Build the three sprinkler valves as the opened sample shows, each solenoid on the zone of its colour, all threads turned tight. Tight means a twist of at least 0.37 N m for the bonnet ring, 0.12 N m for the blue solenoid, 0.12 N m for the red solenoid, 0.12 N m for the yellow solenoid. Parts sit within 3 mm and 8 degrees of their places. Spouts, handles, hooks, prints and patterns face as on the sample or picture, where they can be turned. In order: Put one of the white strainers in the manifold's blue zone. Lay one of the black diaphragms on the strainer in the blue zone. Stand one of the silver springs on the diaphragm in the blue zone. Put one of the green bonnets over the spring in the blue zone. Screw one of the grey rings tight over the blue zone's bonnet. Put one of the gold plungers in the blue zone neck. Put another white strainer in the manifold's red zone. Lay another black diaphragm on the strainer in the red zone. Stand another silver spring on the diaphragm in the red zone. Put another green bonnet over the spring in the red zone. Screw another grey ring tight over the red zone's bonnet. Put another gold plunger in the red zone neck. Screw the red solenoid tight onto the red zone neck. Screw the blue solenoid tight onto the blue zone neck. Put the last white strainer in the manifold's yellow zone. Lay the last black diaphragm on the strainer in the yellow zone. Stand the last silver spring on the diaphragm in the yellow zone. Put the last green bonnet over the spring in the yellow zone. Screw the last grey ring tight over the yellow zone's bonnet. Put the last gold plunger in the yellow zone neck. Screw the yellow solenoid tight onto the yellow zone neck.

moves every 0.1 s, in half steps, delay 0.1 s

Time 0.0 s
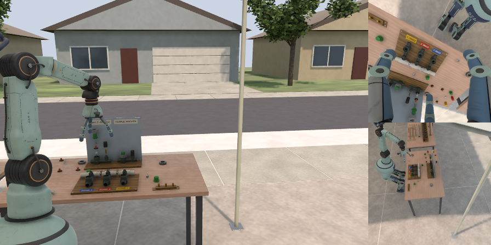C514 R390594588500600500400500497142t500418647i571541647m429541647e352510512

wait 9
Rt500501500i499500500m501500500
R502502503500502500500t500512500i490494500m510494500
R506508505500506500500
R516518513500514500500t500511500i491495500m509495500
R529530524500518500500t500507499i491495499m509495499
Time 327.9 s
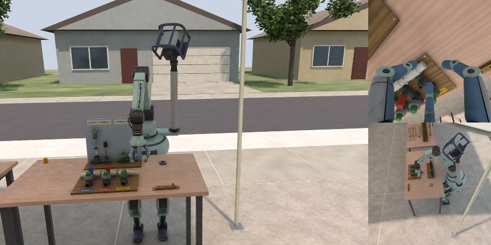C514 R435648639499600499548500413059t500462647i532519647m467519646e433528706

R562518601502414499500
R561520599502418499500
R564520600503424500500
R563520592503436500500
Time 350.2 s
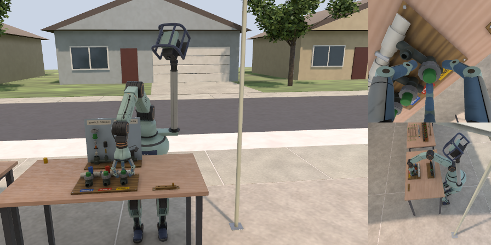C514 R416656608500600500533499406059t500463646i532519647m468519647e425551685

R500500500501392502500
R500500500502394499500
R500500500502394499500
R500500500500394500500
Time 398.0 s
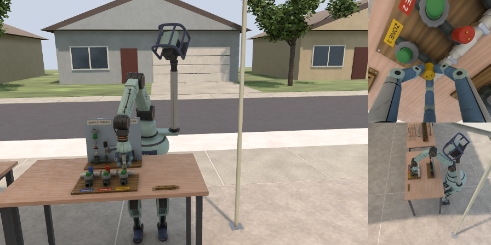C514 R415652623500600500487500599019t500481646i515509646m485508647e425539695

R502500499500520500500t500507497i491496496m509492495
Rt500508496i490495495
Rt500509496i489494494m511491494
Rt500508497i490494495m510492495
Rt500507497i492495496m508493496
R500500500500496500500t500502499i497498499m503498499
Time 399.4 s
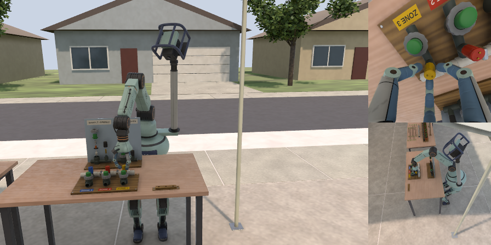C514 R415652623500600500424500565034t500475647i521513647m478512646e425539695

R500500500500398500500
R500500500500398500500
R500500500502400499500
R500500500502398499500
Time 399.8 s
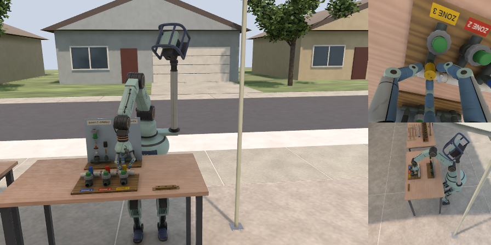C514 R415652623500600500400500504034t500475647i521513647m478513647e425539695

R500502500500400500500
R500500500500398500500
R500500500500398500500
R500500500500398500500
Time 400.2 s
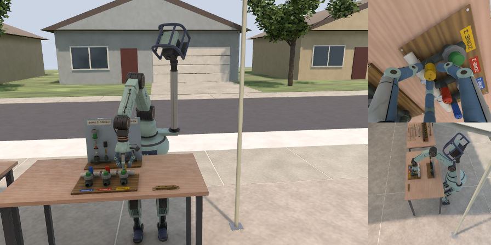C514 R415652623500600500432500427034t500475647i521513647m478513647e425539695

R500500500500396500500
R500500500500400500500
R500500500502400499500
R500500500502400499500
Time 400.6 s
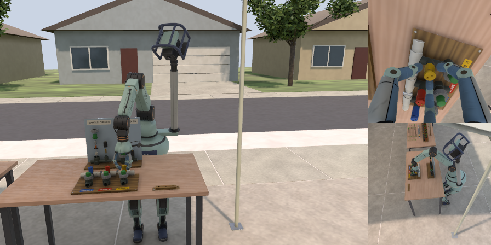C514 R415652623500600500503500400034t500475647i521513647m478513647e425539695

R500500500500400500500
R500500500500400500500
R500500500500400500500
R500500500500398500500
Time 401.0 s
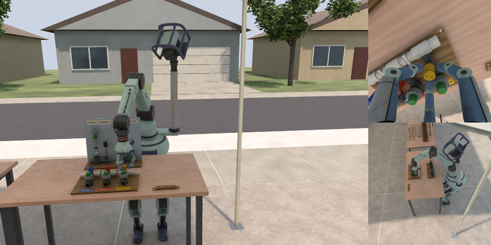C514 R415652623500600500572500430034t500475647i521513647m478513647e425539695

R500500500500398500500
R500500500500398500500
R500500500500398500500
R500500500500400500500
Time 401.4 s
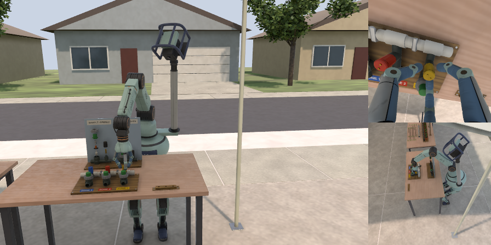C514 R415652623500600500600500491034t500475647i521513647m478513647e425539695

R500500500500400500500
R500500500500412500500
R500500500500424500500
R500500500500444500500
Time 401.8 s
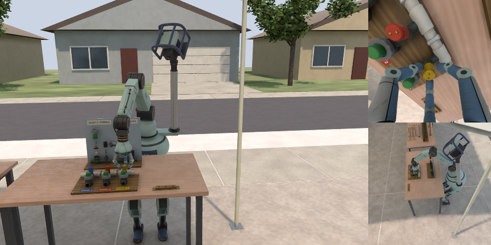C514 R415652623500600500580500559034t500475647i521513647m478513647e425539695

R500500500500462500500
R500500500500480500500
hold
hold
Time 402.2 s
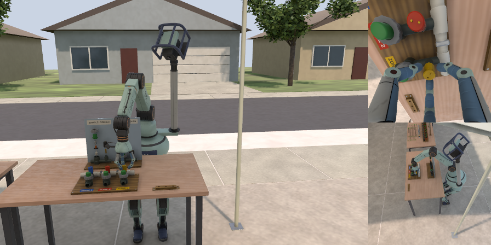C514 R415652623500600500558500581034t500475647i521513647m478513647e425539695

R500500500500504500500t500505500i496497500m504498500
R500500500500506500500
R500500500500508500500t500505500i496497500m504497500
R500500500500512500500t500505500i495497500m504497500
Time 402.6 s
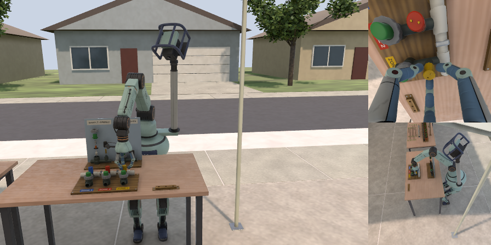C514 R415652623500600500560500580027t500479647i519511647m481511647e425539695

R500500500500524500500t500503500i495498500m504497500
R500500500500540500500t500500499i495498500m505498500
R500500500500552500500i500500499m505498500
R500500500500564500500t500506497i493496496m505497497
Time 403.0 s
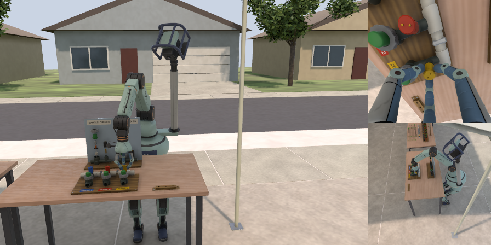C514 R415652623500600500577500564022t500480647i516509648m484509647e425539695

R500502500500580500500t500512496i488493493m511494494
R498502501500592500500t500515494i482491490m515491490
R500500500500602500500i483491491
R500500500500604500500t500513495m515490491
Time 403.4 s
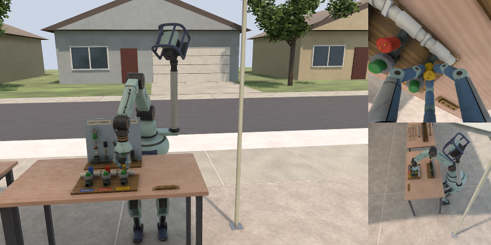C514 R415652623500600500600500506019t500482646i515508646m485509646e425539694

R500500500500600500500
R500500500500600500500
R500500500500602500500
R500500500500602500500
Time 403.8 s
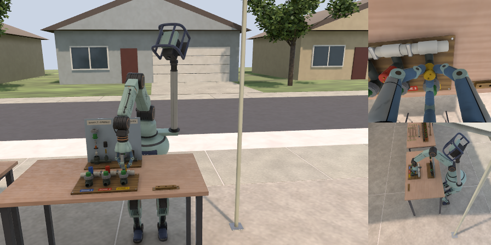C514 R415652623500600500582500442019t500482646i515508646m485509646e425539694

R501500502500602500500
R501500502500602500500
R500500500500604500500
R500500500500602500500
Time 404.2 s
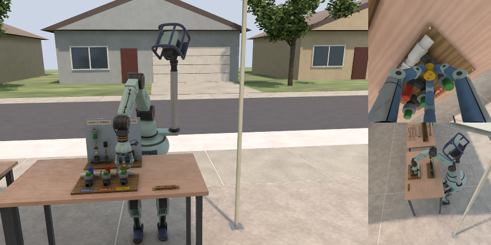C514 R415652623500600500508500400019t500483646i515509646m485509646e425539694

R500500500500602500500
R500500500500604500500
R500500500498602501500
R501500502498602501500
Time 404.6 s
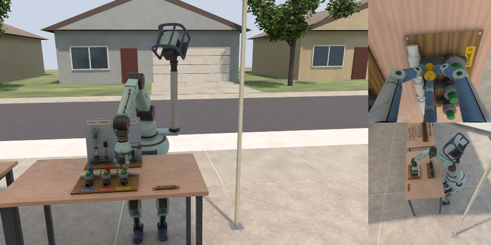C514 R415652623500600500436500423019t500483646i515509646m485509646e425539694

R501500502500600500500
R500500500500600500500
R500500500500604500500
R501500502500602500500t500510496i486492493m512490493
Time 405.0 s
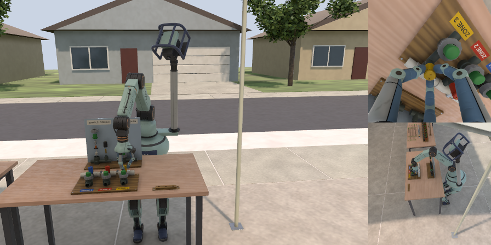C514 R415652623500600500401500489019t500483646i515508646m485510646e425539694

R500500500500590500500t500508497i488495495m509489494
R500500500500576500500i486496494
R500500500500562500500t500510495i483496492m509487493
R500500500500548500500t500511494i481497491m509485492
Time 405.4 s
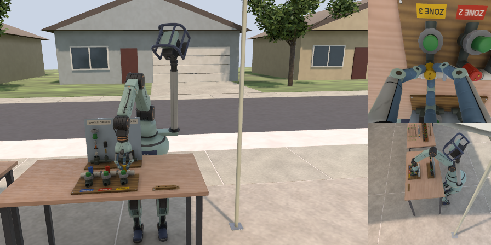C514 R415652623501600500414500550020t500482647i518505647m488512646e425539694

R499500498500534500500t500512494i478499490m509483491
R499500498501522502500i478500491m508482492
R500500500501512502500i477502491m507481492
Rt501512495m506480492
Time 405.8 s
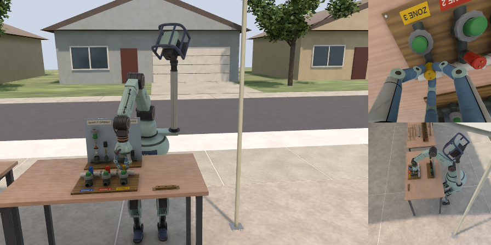C514 R415652623500600500427500568019t500483646i518503646m489513645e425539694

hold
Rt501512495i476504491m506479492
Rt501509496i482500493m507487494
Rt500503498i494500498m502495498
Rt500499500i501501500m499500500
Rt500497500i502502500m497501500
Rt500495500i504504500m495502500
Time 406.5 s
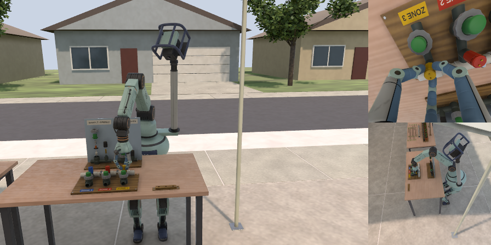C514 R415652623500600500427500568023t500481647i520503646m489515646e425539694

Rt500485500i511511500m484505500
Rt500487500i510512500m485503501
Rt500491500i506509500m488501501
Rt500498500
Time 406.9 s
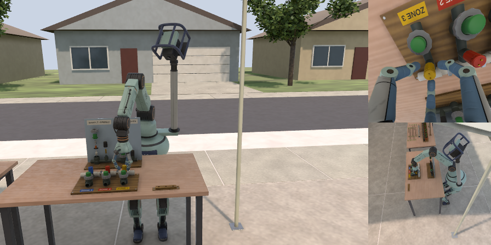C514 R415652623500600500427500569048t500467647i529514646m474517646e425539694

Ri499502500
R500498500
R500496500
R500488500500498500500m499500500
R499472498500490500500
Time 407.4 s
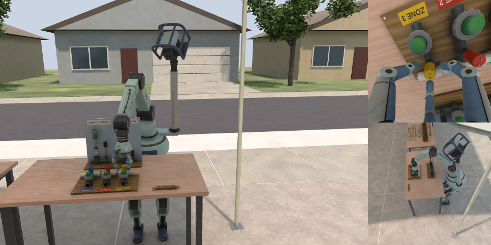C514 R415652623500600501427500569049t500467647i528516646m473517646e425539695

R497454500500476500500
R493434497500454500500
R488420494500434500500
R481418491500424500500
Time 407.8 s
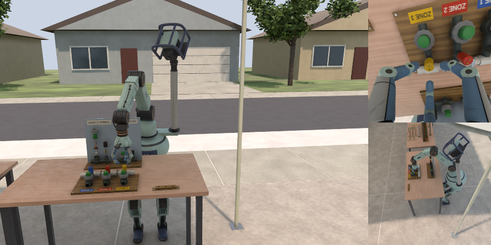C514 R414642623500600500415500553049t500467647i528516646m472517647e425535698

R476416487500418500500
R479430488502420499500
R482446488502424499500
R487468492500444500500
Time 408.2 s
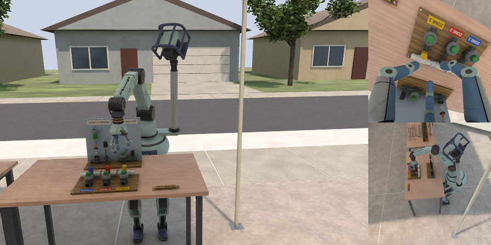C514 R410623620500600500401500489050t500467647i528516646m472517647e424532702

R495484496500466500500
R500494500500484500500
R500498500
hold
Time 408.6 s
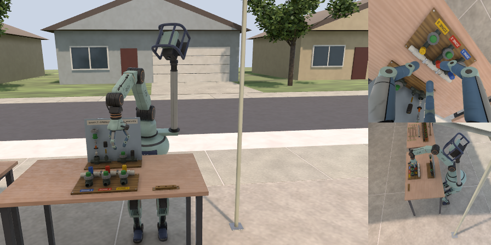C514 R408620620500600500406500467050t500467647i528516646m472517647e424532702

hold
hold
hold
hold
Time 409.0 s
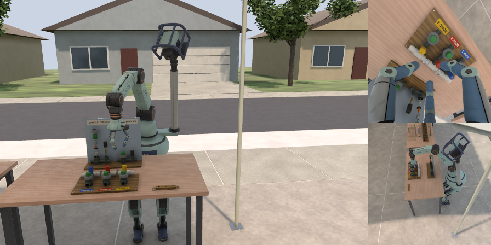C514 R408620620500600500406500467050t500467647i528516646m472517647e424532702

hold
hold
hold
hold
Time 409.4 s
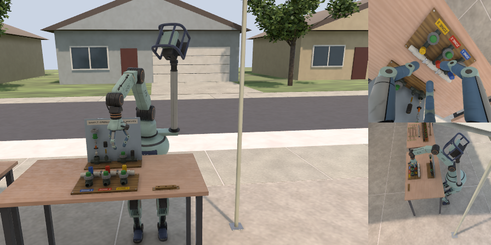C514 R408620620500600500406500467050t500467647i528516646m472517647e424532702

done
